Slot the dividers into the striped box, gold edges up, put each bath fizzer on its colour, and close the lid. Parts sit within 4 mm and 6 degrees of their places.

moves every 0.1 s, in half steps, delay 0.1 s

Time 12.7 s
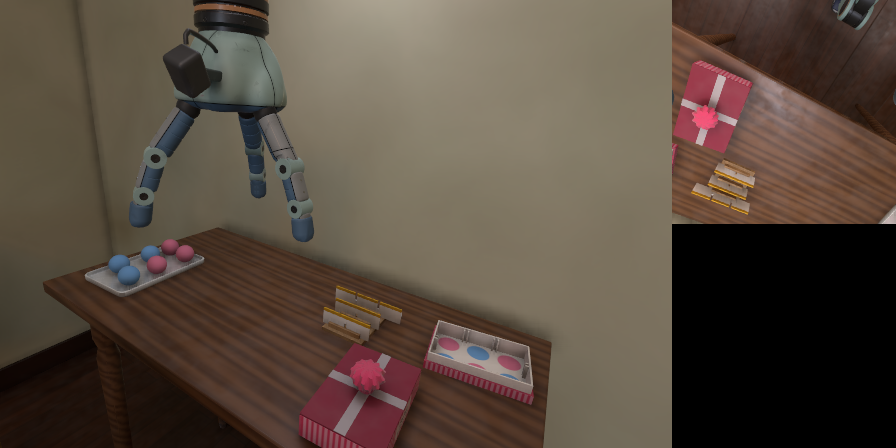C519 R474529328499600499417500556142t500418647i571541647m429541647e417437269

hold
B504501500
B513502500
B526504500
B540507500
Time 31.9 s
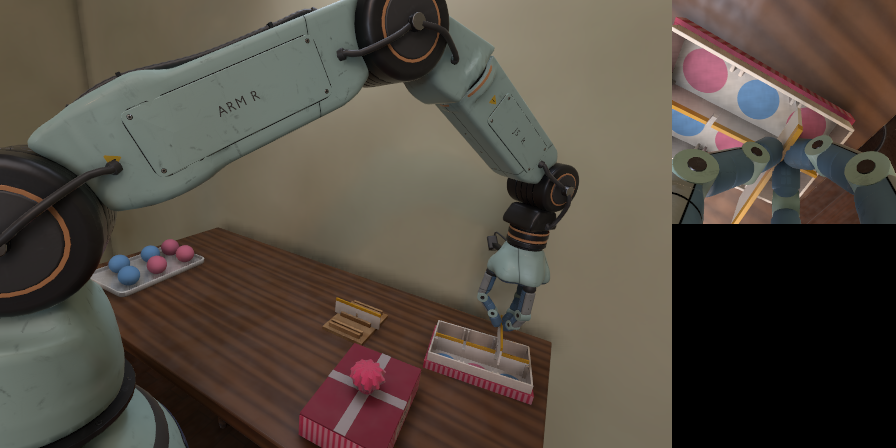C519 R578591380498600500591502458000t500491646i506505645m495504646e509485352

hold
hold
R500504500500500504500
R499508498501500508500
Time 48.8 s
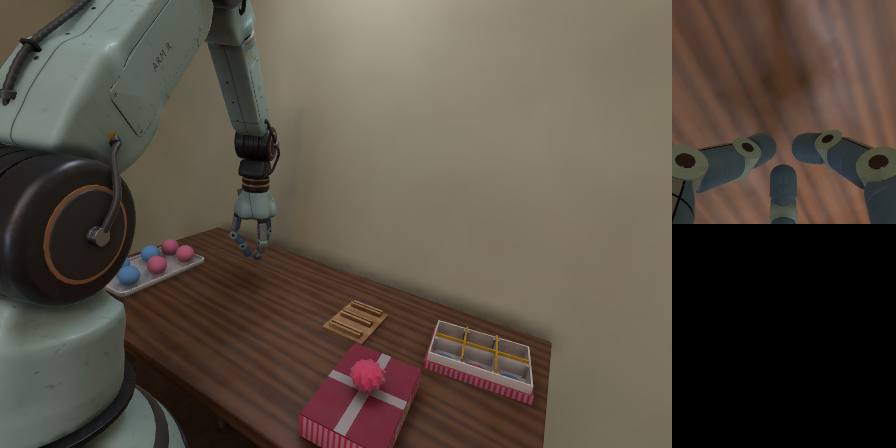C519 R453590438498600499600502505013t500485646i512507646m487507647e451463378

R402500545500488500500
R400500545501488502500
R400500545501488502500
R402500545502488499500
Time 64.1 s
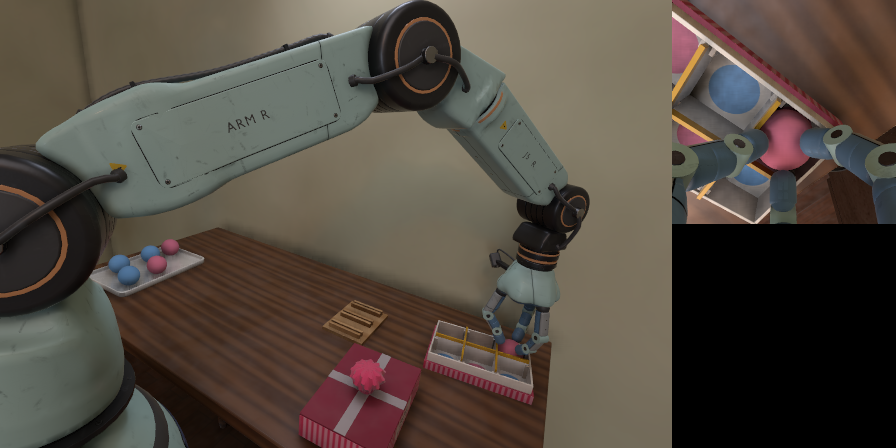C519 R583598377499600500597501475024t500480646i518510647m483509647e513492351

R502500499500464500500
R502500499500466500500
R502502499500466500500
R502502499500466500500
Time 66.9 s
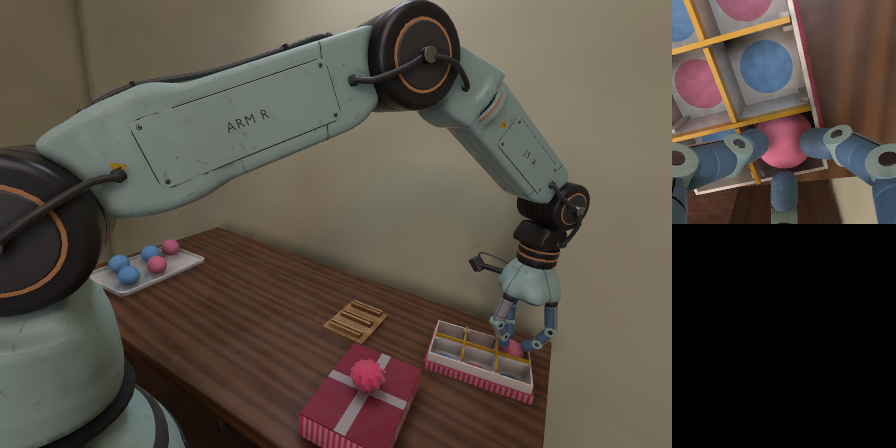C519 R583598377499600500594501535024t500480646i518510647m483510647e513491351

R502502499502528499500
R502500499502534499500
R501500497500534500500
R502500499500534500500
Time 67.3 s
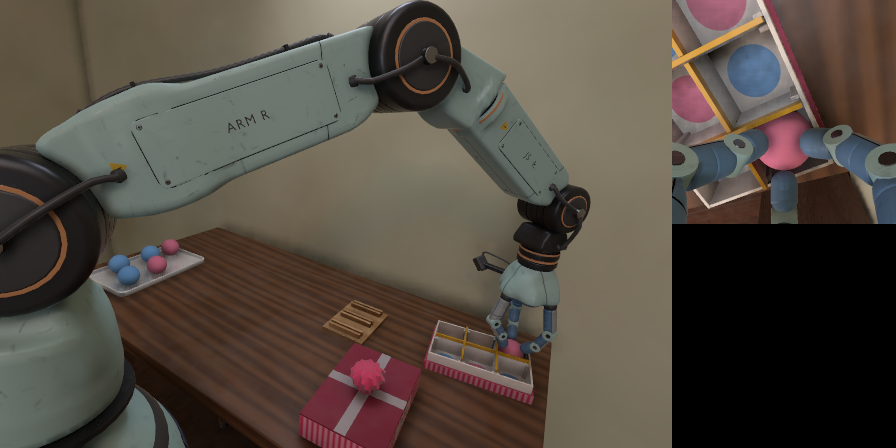C519 R583598377499600500599501515024t500480646i518510647m483510647e513492351

R502500499500534500500
R502500499500534500500
R501500497500534500500
R501500497500534500500
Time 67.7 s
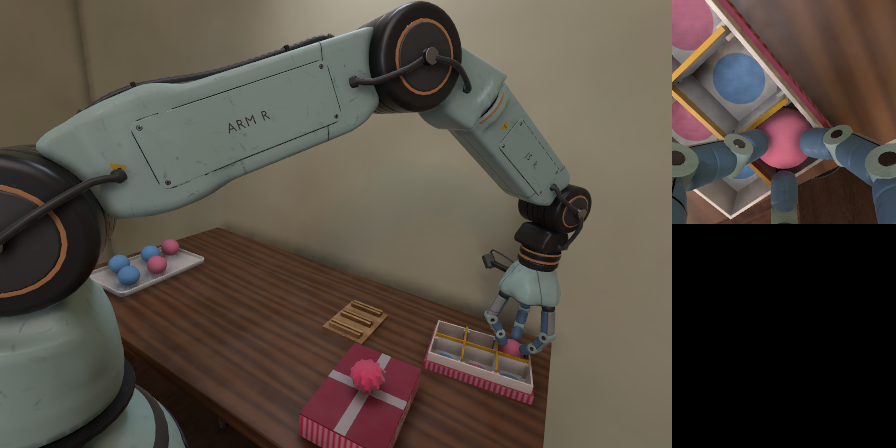C519 R583598377499600500599501489024t500480646i518510647m483510647e513492351

R502500499500534500500
R502502499500534500500
R500502500500532500500
R499498498500520500500
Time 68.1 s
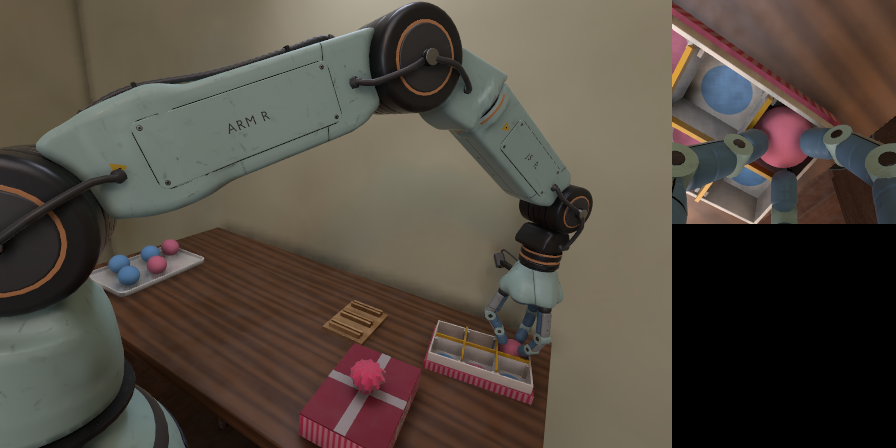C519 R584598377499600500593501464024t500480646i518510647m483510647e513492351

Ri499500500
R500496500
R500496500
R500490500
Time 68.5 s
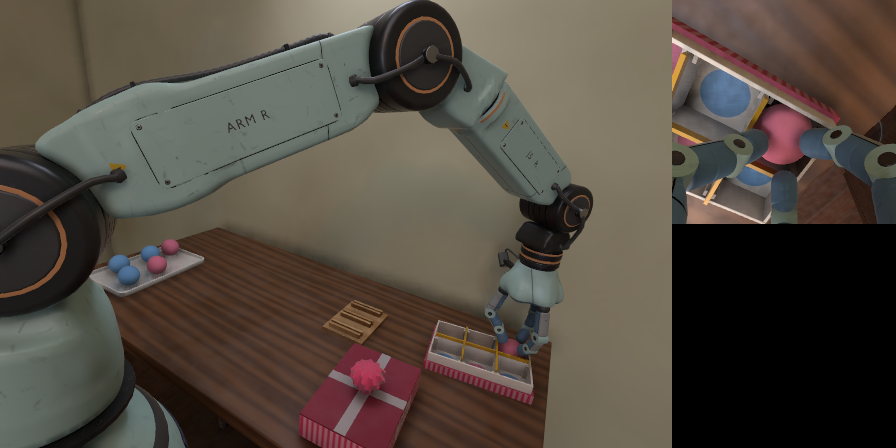C519 R584598377499600500591501459024t500480646i517510647m483510647e513492350

R500484500
R500476500
R500472500
R500482500
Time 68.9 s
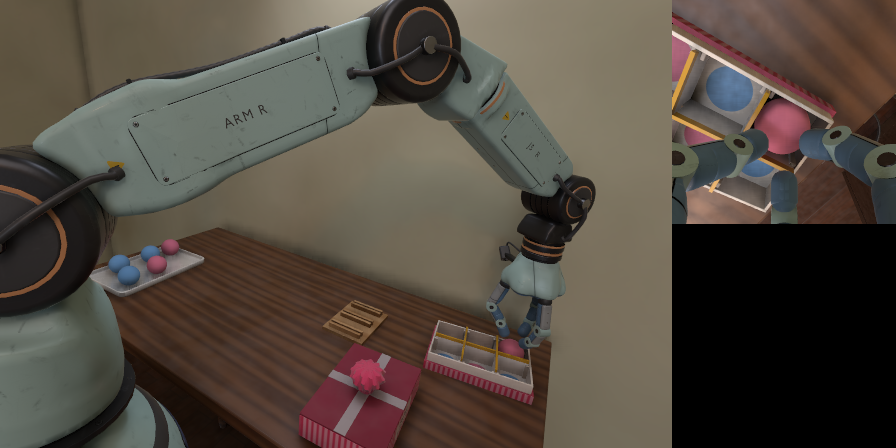C519 R584593377499600500591501459024t500480646i517510647m483510647e512489350

hold
hold
hold
hold
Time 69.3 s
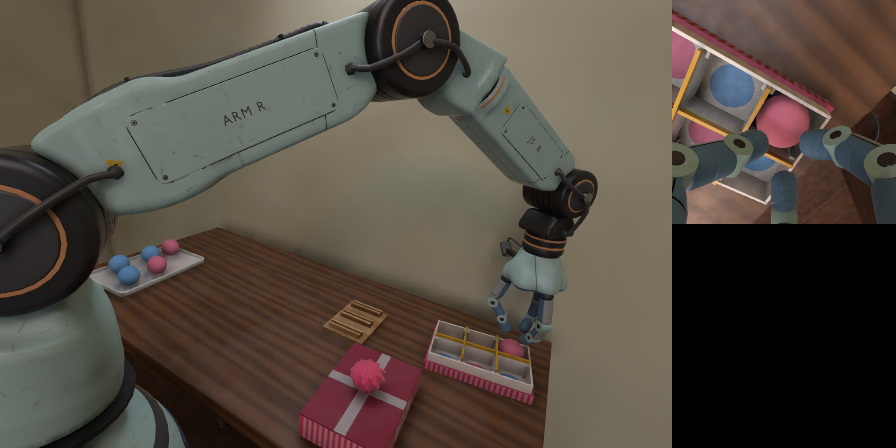C519 R584592377499600500591501459024t500480646i517510647m483510647e512489350

R500502500500484500500t500498500i502501500m498501500
R501506502500468500500t500492500i507504500m493504500
R501508502500462500500
R499508503500462500500
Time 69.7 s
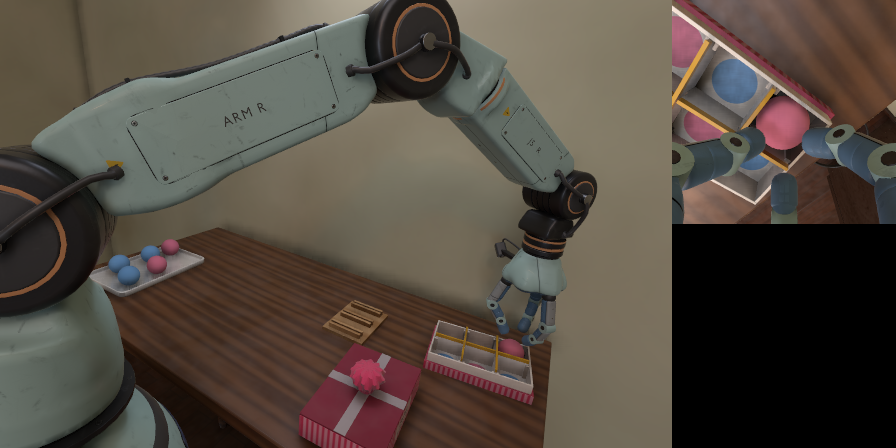C519 R584593377499600500596501473031t500476646i520512647m479512647e512489350

R498508501500462500500
R498508501500462500500
R499508503500462500500
R499508503500462500500
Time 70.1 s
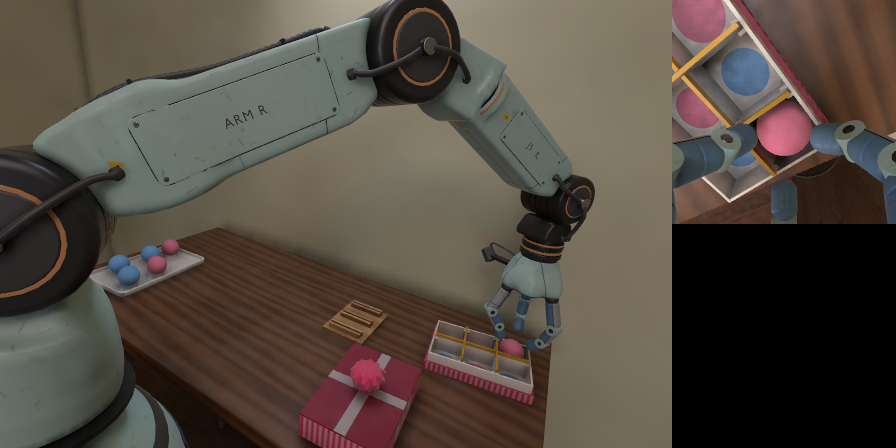C519 R583595377499600500600501502039t500472646i524514647m476514647e512490350

R500506500500462500500
R500506500500460500500
R499506503500462500500
R499508503500464500500
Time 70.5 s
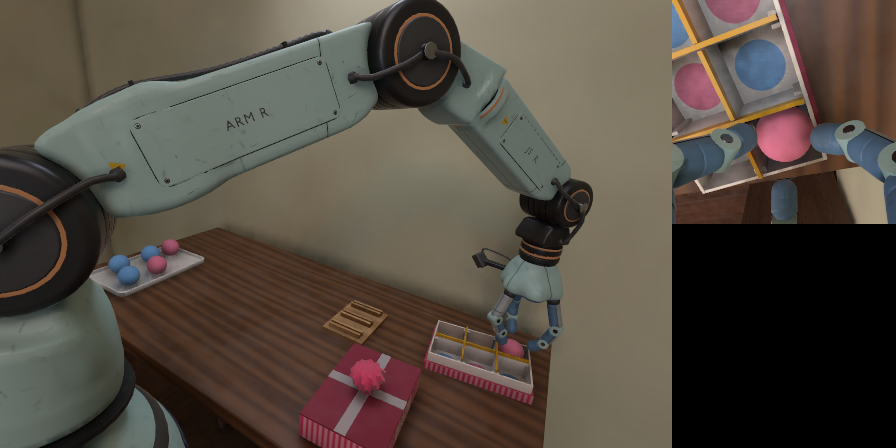C519 R583596378499600500595501532040t500472646i524514647m476514647e513491351

R500514500500478500500
R500518500
R500512500
hold
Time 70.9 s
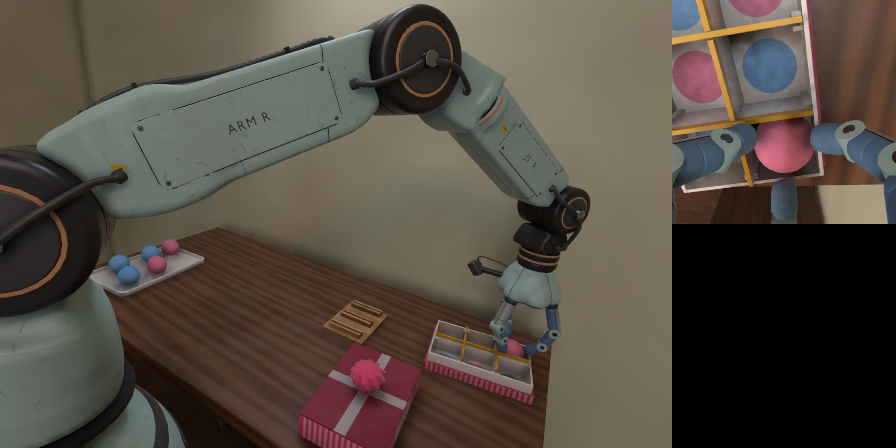C519 R583599378499600500590501544040t500472646i524514647m476514647e513492351

hold
Rt500504500i496498500m504498500
Rt500503499i495497498m505497498
Rt500504500i497498500m504498500
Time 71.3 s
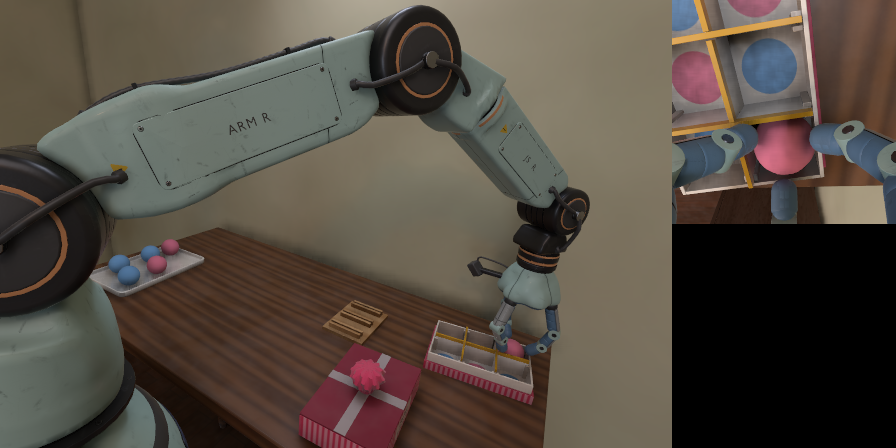C519 R583599378499600500590501544034t500475646i522513647m478513647e513493351

Rt500503499i496497498m504497498
Rt500501501i500500501m500500501
Rt500502500i496498499m503498499
Rt500499501i501501501m498501501
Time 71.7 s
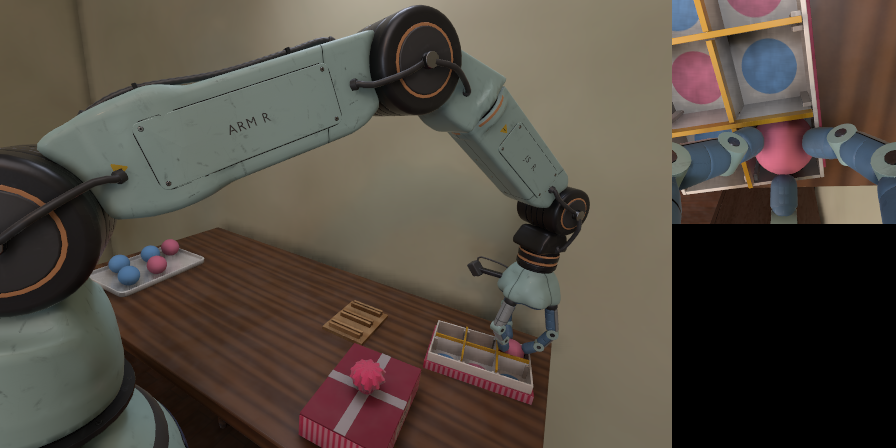C519 R583599378499600500590501544029t500477646i520511646m481511646e513493351

Rm499500500
Rt500499500m499501501
R499500498500504500500
R501500497500508500500
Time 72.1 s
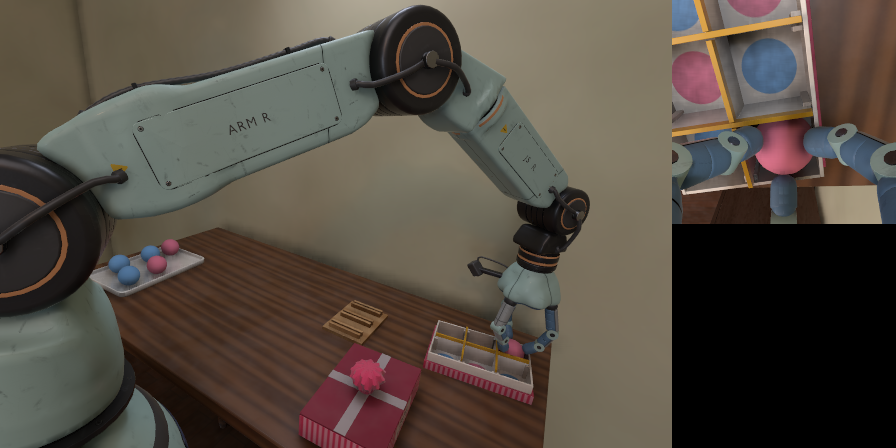C519 R583599378499600500590501543031t500476646i520512647m480512647e513492351

R501500497500510500500
R501500497500510500500
R501500497500510500500
R500500496500510500500
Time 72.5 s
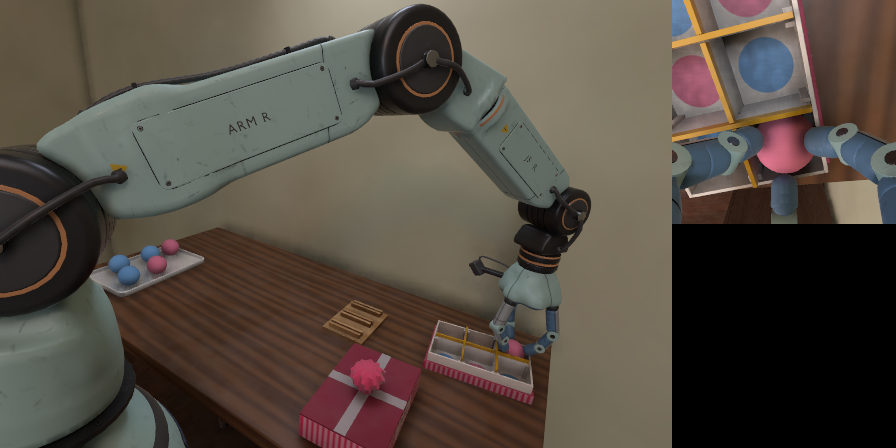C519 R583599377499600500593501537031t500476646i520512647m480512647e513492351

hold
hold
hold
hold
Rt500496500i503502500m497502500
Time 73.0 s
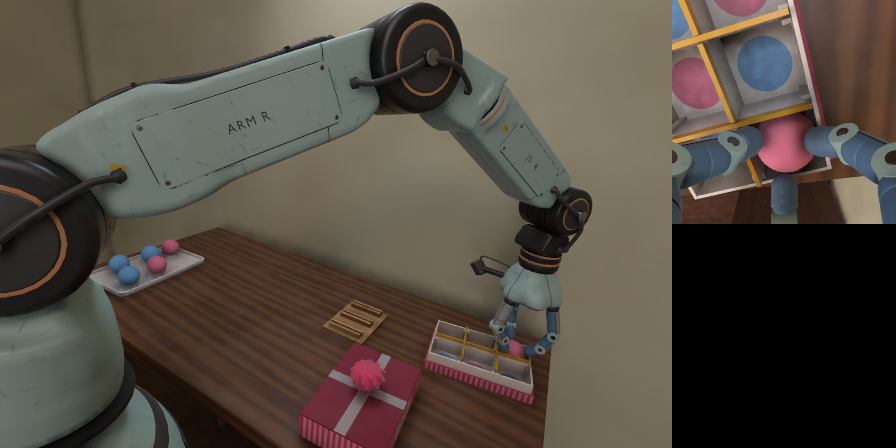C519 R583599377499600500594501533031t500476646i520512647m480512647e513492351

Ri504502500
Rt500497500i504502500
hold
Ri501500500m499500500
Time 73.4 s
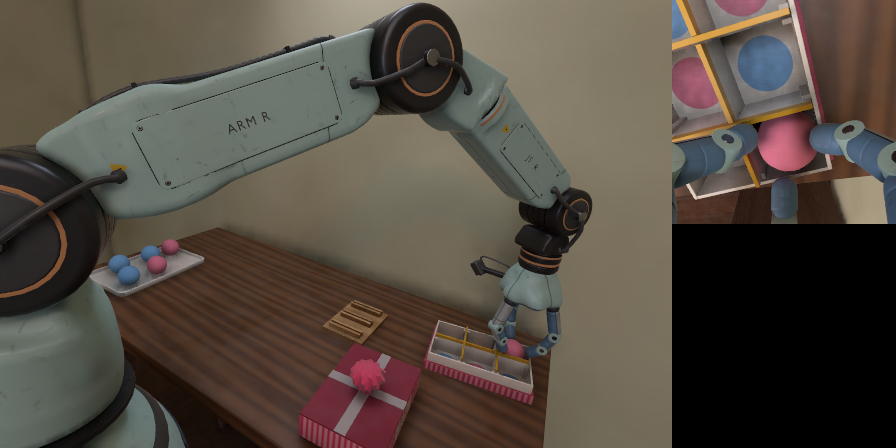C519 R583599377499600500594501533038t500473646i524514647m477514647e513492351

Ri499500500
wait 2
R498482501
R491464504
R462462513
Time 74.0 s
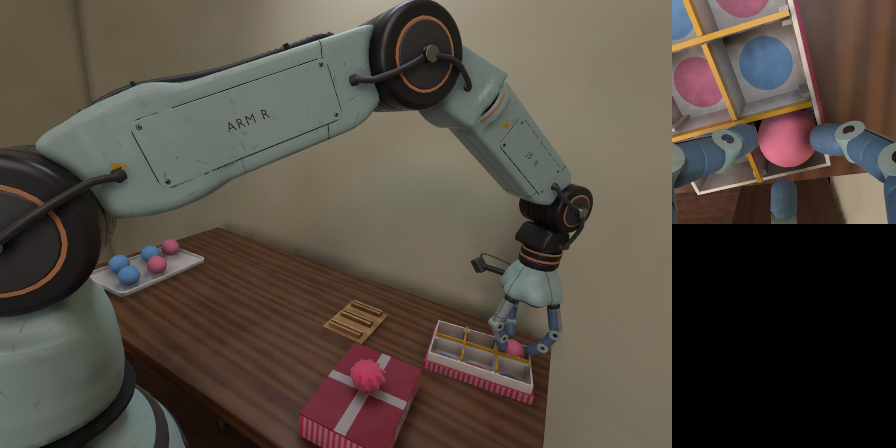C519 R583596377499600500594501533038t500473646i524514647m477513647e512489350

R430470525500498500500
R410482533500496500500
R402494534498496501500
R400500535498496501500
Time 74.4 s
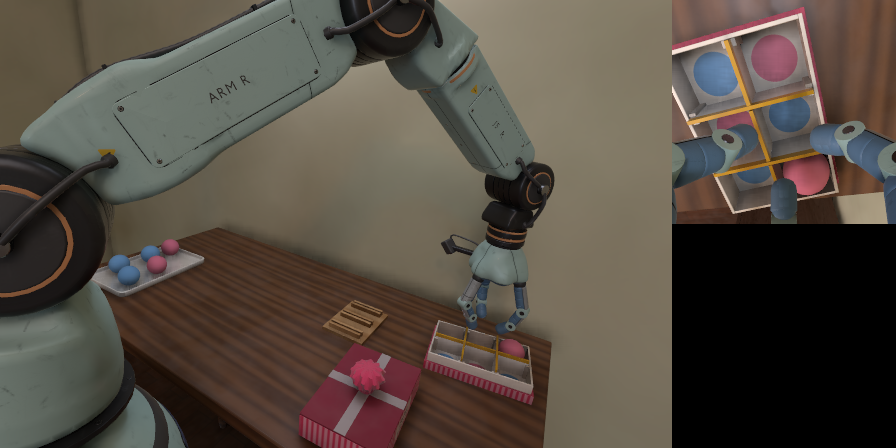C519 R568591382500600500594500535038t500473646i523514647m477513647e504479353

R400502535501496502500
R400500535501496502500
R400500535501496502500
R400500535501496502500
